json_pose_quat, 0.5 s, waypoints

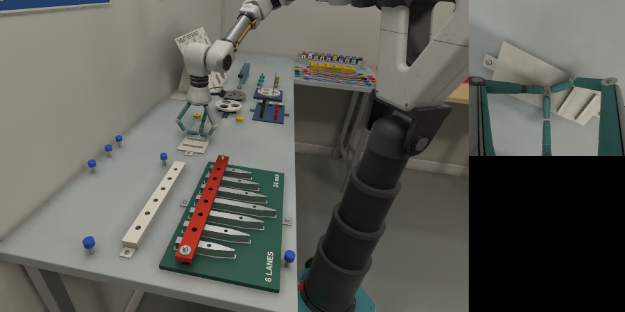R 372 -447 -14, 0 0 -100, 52 85 0, 15, tips 0 -12 167, 13 7 168, -13 7 168. Base. Camera 552 404 473, -30 -79 -54, -95 31 7
{"arm": {"position": [0.372, -0.447, -0.014], "rotation": [0.000, 0.272, 0.962, 0.001], "gripper": 0.015, "thumb": [0.000, -0.012, 0.167], "index": [0.013, 0.007, 0.168], "middle": [-0.013, 0.007, 0.168]}, "base": [0.000, 0.000, 0.000]}

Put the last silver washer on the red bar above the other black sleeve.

{"arm": {"position": [0.371, -0.441, 0.017], "gripper": 0.000, "thumb": [0.000, -0.009, 0.165], "index": [0.008, 0.004, 0.165], "middle": [-0.007, 0.004, 0.164]}}
